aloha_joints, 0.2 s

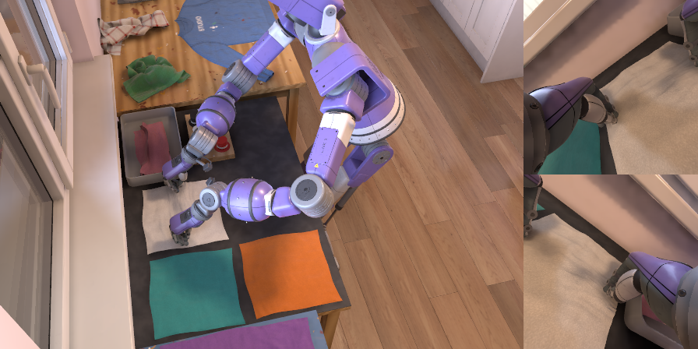R joints 69 -1 -66 69 7 -73 64, 558 94 5, 1 0 -100, 100 0 1, 0, tips 14 48 122, 22 51 125, 3 48 125, -13 47 122. L joints 75 56 -76 90 38 -44 52, 559 286 10, 1 0 -100, -100 1 -1, 0, tips 14 -43 126, 22 -51 126, 4 -49 126, -13 -47 122. Torso joints 454. Base. Camera 520 1186 1392, -14 -61 -78, -97 23 -1
[1.302, 0.975, -1.329, 1.573, 0.663, -0.760, 0.906, 0.00, 0.014, -0.043, 0.126, 0.022, -0.051, 0.126, 0.004, -0.049, 0.126, -0.013, -0.047, 0.122, 1.203, -0.022, -1.156, 1.197, 0.123, -1.280, 1.116, 0.00, 0.014, 0.048, 0.122, 0.022, 0.051, 0.125, 0.003, 0.048, 0.125, -0.013, 0.047, 0.122, 0.454, 0.000, 0.000, 0.000]

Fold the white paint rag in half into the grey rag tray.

[1.300, 0.985, -1.325, 1.588, 0.656, -0.761, 0.913, 0.00, 0.015, -0.044, 0.125, 0.021, -0.050, 0.126, 0.004, -0.050, 0.125, -0.013, -0.051, 0.122, 1.203, -0.017, -1.153, 1.211, 0.126, -1.291, 1.114, 0.00, 0.021, 0.083, 0.100, 0.018, 0.027, 0.112, 0.006, 0.036, 0.117, -0.013, 0.048, 0.122, 0.454, 0.000, 0.000, 0.000]
